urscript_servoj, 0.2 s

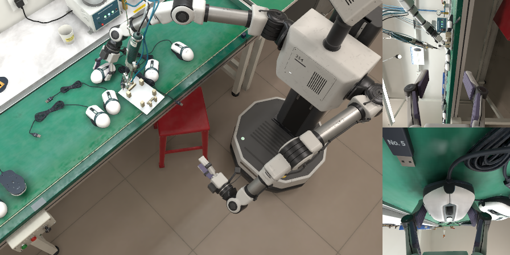R joints 106 50 44 30 -35 107, 655 -725 24, 61 0 -79, 0 100 0, 72. L joints 89 -11 50 94 -86 130, 640 -85 44, -9 -100 -1, -1 1 -100, 66. Torso joints 575. Camera 1113 252 1532, -33 -29 -90, -71 70 4
servoj([1.8486, 0.8694, 0.7643, 0.5237, -0.6148, 1.8697]) # right
rq_move(63) # right
servoj([1.5582, -0.1914, 0.8745, 1.6469, -1.4997, 2.2619]) # left
rq_move(79) # left
set_torso([0.575])

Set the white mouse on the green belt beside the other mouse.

servoj([1.8275, 0.8658, 0.7631, 0.5576, -0.6084, 1.8451]) # right
rq_move(86) # right
